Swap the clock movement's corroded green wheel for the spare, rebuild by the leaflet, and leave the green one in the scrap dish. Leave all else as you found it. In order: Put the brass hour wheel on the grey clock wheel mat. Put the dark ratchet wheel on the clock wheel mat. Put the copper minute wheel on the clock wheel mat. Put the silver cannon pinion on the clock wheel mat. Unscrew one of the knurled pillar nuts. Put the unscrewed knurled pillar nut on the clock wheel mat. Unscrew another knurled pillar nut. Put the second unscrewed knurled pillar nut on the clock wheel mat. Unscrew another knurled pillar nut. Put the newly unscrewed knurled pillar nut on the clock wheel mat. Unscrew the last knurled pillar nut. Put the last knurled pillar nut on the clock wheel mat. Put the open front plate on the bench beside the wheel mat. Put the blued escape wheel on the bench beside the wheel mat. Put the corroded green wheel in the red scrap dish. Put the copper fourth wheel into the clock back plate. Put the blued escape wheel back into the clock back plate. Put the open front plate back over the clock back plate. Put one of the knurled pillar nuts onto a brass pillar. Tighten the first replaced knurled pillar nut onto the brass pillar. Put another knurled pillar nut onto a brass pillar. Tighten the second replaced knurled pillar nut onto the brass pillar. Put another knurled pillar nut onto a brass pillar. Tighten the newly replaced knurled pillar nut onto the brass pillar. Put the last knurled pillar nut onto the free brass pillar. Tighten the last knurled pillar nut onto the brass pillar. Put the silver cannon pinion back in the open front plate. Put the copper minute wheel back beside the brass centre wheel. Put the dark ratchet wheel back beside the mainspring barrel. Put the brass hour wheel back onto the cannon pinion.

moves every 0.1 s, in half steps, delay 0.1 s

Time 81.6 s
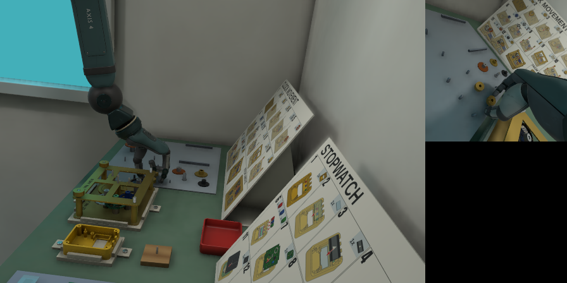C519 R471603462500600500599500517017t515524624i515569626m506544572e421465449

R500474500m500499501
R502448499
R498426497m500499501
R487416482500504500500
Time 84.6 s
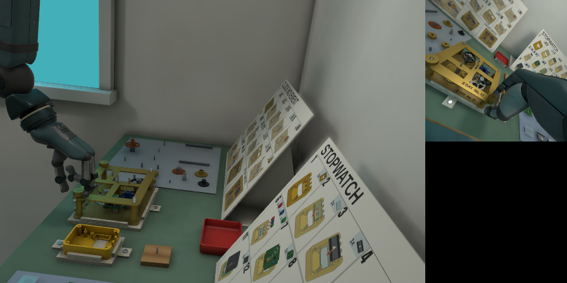C519 R438590416500600500597500478018t515524624i515572626m507543574e413449418

R528500515i501493499
R557500491501500502500i501492499
R540500474501506502500i500498499
R505500466500508500500
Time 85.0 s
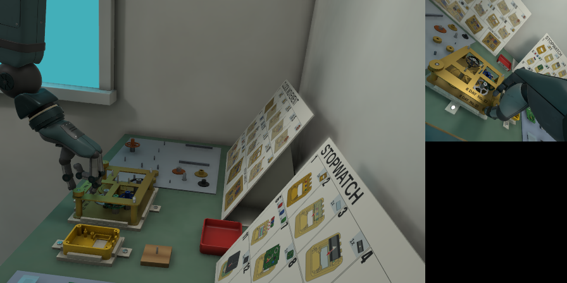C519 R444590418500600500598500481017t515524624i515569625m507543574e414449420

R498498462499510498500i500501500
R499498464499508498500t495505499
R473500483499506498500t495508499
R443500509500502500500t497508498
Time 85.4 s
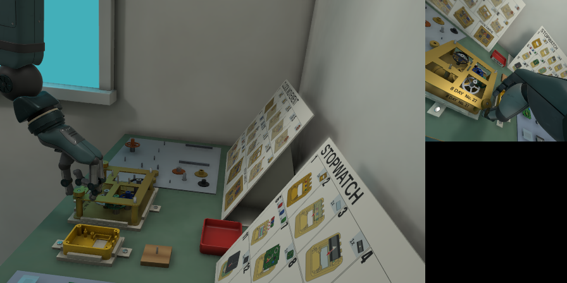C519 R444590411500600500597500474022t516519625i516569625m507543574e413449416

R458498528500496500500t500502499
R493500535500490500500t501499500
R504502536500488500500i500499500
R502502538500490500500i501494500
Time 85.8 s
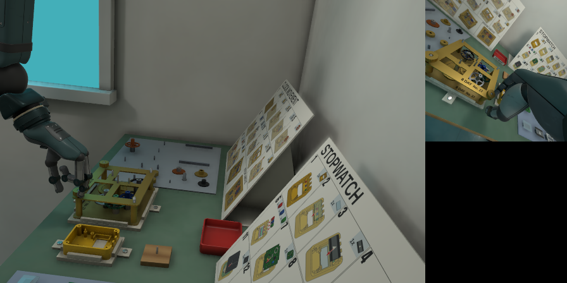C519 R437590415500600500597500476018t514526624i514574626m507543574e413449417

R528500519i501492499
R559500492i501491499
R541500475501504502500i500497499
R507500468500508500500i500501500
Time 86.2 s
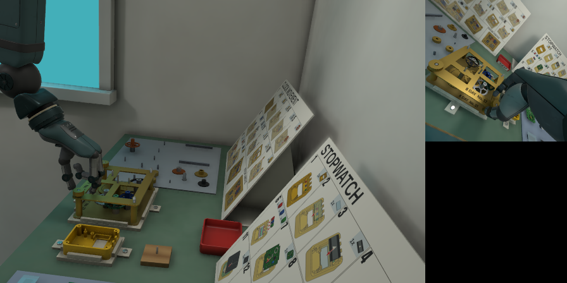C519 R444590418500600500598500481017t515524624i515568625m507543574e414449420

R498498462499510498500t498503500
R498500462500508500500t495506499
R471500484500506500500t495509499
R442500512t498509499
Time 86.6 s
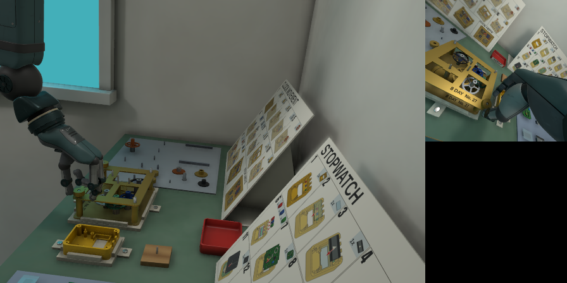C519 R444590411500600500597500474022t516519625i515569625m507543574e413449416

R458498528499496498500t500502500
R493500532500490500500t501499500
R504502536500488500500
R502502538500490500500i502494499
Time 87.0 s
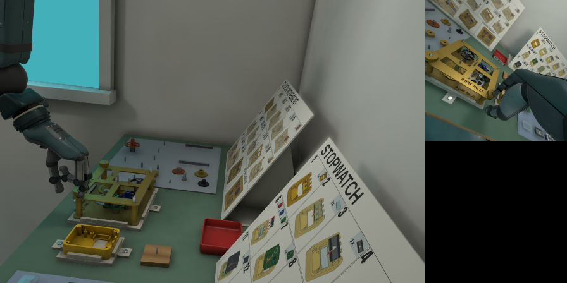C519 R437590415500600500597500476018t514526624i514574626m507543574e413449417

R528500519501494502500i501492499
R559500492t500499500i501491499
R543500474500504500500i500497500
R507500468500508500500i500501500
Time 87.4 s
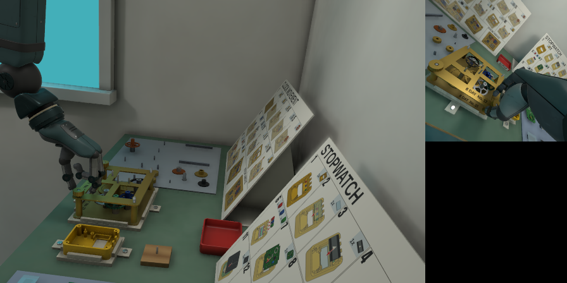C519 R444590418500600500598500481016t515525624i515568625m507543574e414449420

R498498462500510500500t498503500
R498498462499510498500t495506499
R471500484t495509499
R442500512t497509499
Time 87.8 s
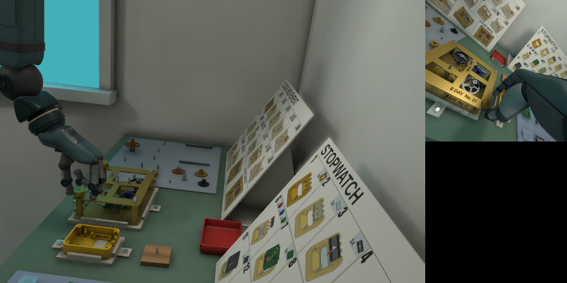C519 R444590412499600500597501475024t517517625i515569625m507543574e413449416

R458500528500496500500t500502500
R493500532500492500500t501499500
R504502536501490502500
R504502539501490502500i501494500
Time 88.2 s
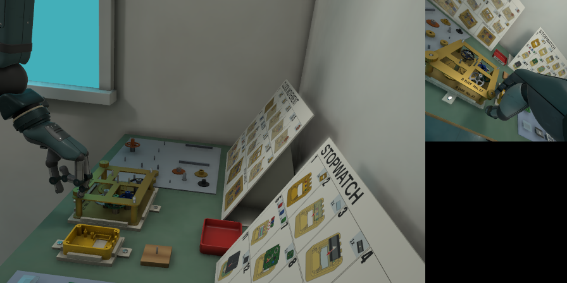C519 R437590415501600500597499476018t514526624i514574625m507543574e413449417

R528500519i501491500
R557500491i501491499
R543500474500504500500i500497499
R507500468500508500500i500501500
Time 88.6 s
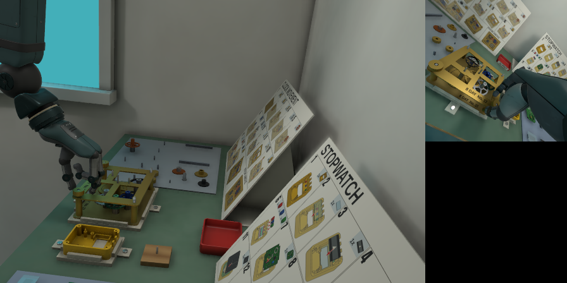C519 R444590418500600500598500480016t515525624i515568625m507543574e414449420

R498498462499510498500
R498498462499508498500t494506499
R473500483t495509499i500501500
R442500512t498508499
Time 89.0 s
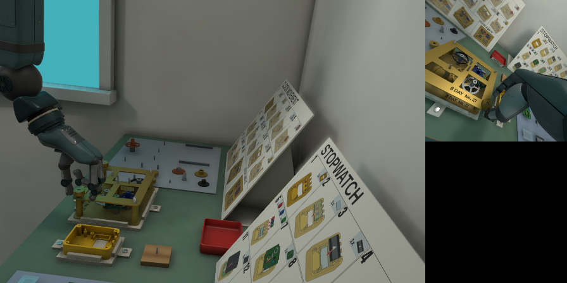C519 R444590411500600500597500474021t516520625i515568625m507543574e413449416

R458500528500496500500t500502500
R493500532500492500500t501499500
R504502536500490500500
R504500539501490502500i501494499
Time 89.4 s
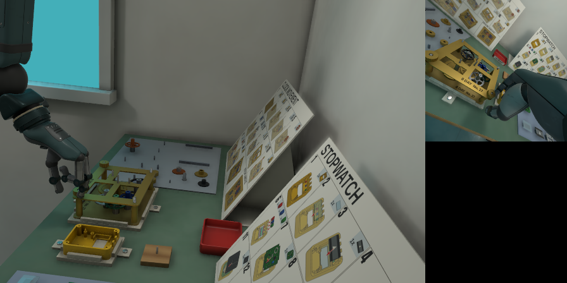C519 R437590415500600500597500476018t514526624i514574626m507543574e413449417

R530500521i502492499
R559500492i501491499
R542500472500504500500i500498500
R505500466500508500500
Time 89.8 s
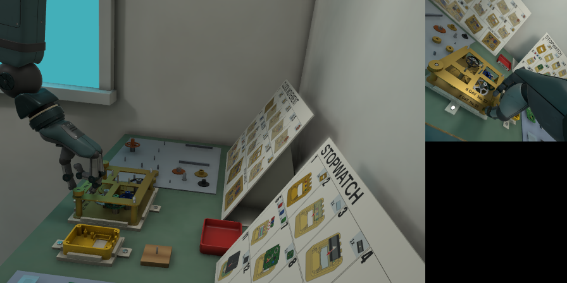C519 R444590418500600500598500480016t515525624i516568625m507543574e414449420

R498498462499510498500i499502501
R499498464499508498500t494506499i500501500
R471500484499506498500t494509499
R442500512500502500500t497508499
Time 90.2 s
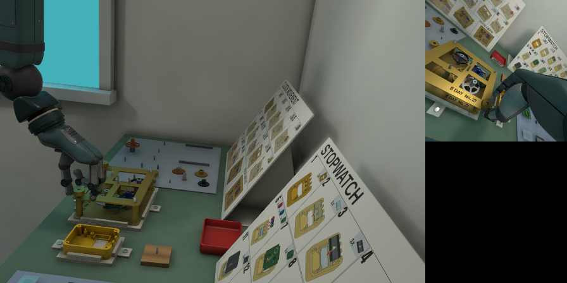C519 R444590411500600500597500474022t515519625i515569626m507543574e413449416

R458500528500496500500t500502500
R493500532500492500500t502499500
R504502536500490500500
R504502539500488500500
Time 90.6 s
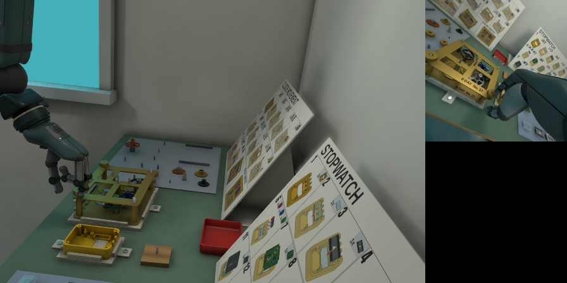C519 R437590415500600500597500476018t514526624i514574626m507543574e413449417

R530500521i502492499
R559500492501500502500i501491499
R542500472501504502500i500497500
R505500466500508500500i500501500
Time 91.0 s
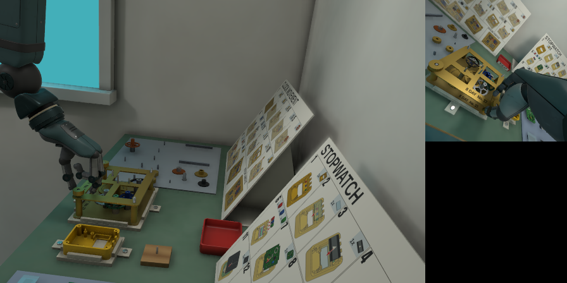C519 R444590418500600500598500480016t515525624i516568625m507543574e414449420

R498498462499510498500
R505500462499508498500t494506499
R508500474500506500500t494509499
R506500491500502500500t497510499
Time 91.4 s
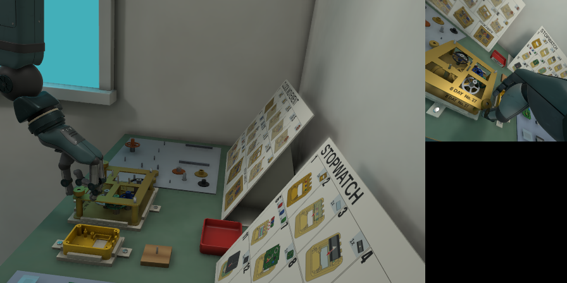C519 R444590411500600500597500474023t516518625i516569625m507543574e413449416

R500498497t499506499
hold
R499500498t501499500
Rt502497501
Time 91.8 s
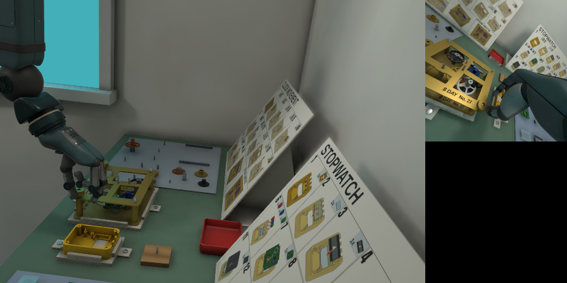C519 R445590410500600500596500473013t513528624i516569625m507543574e412449415

hold
R498500501
Rt501499500
Rt501499500
hold
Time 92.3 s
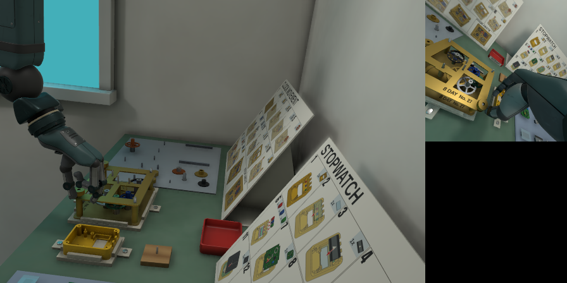C519 R445590410500600500596500473016t514525624i516569625m507543574e412449415

Rt501499500
R479500505t502499500
R445500515t502499500
R444500525500498500500t501499500
R481500531500494500500
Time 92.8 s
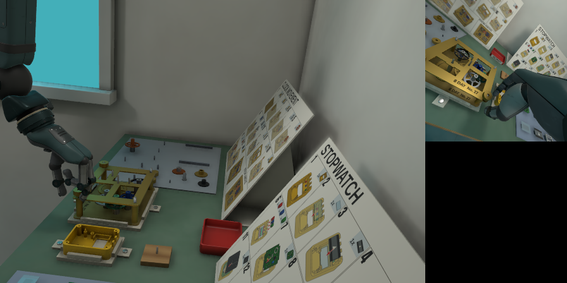C519 R438590412500600500596500474017t516524624i516569625m507543574e412449415

R503502535500490500500t499500500
R502502540500488500500
R515502531i501493500
R548500505i501490499
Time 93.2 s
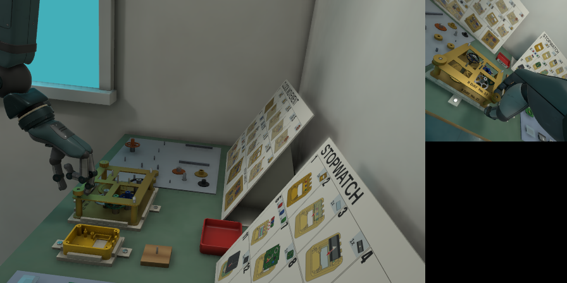C519 R438590419500600500598500480021t515524624i515576626m507543574e414449419

R553500481500502500500
R523500471500506500500i500499500
R500498466500508500500t499502500
R501498460500510500500t496505499i499502500
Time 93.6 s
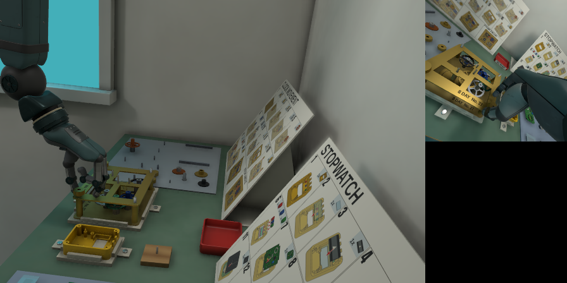C519 R444590415500600500597500477021t519519625i515568625m507543574e414449419

R487500472500508500500t495507499i500501500
R452500498t497510499
R445500520499498498500t499505499
R479498530499492498500t501500500
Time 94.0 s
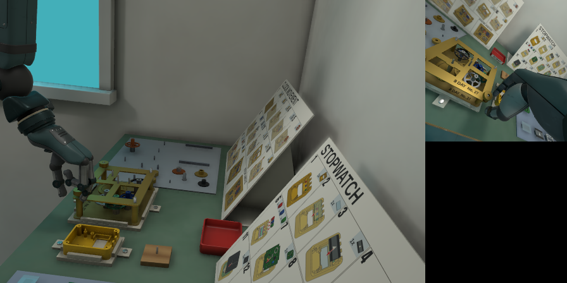C519 R438590412500600500596500473015t514526624i515569625m507543574e412449415

R503500535500490500500
R502502540501490502500
R514502529501492502500i501493499
R548500505t500499500i501490499
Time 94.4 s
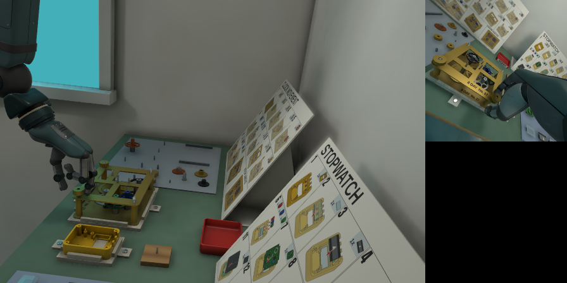C519 R438590419500600500598500480019t515525624i515575626m507543574e414449419

R553500481500502500500
R522500469500506500500i500499500
R500498466500508500500i500502500
R502498462500510500500t496505499
